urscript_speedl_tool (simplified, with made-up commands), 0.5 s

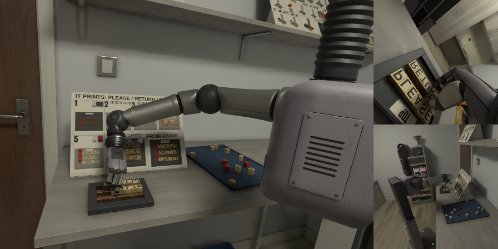R -173 349 587, -16 99 -6, 42 1 -91, 14, tips 13 21 104, 13 57 105, 6 38 53, -8 36 47. Base. Camera 379, 2 23 97, 99 -10 0

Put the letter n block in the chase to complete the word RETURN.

speedl(in_tool([-0.022, -0.004, -0.081, 0.31, -0.10, -0.06]), a=5)
rq_move(208)
set_thumb([-0.002, 0.000, 0.000])
set_index([0.000, 0.002, 0.000])
set_middle([0.000, -0.004, 0.013])
set_ring([0.000, -0.004, 0.012])
set_base([0.000, 0.000, 0.000])
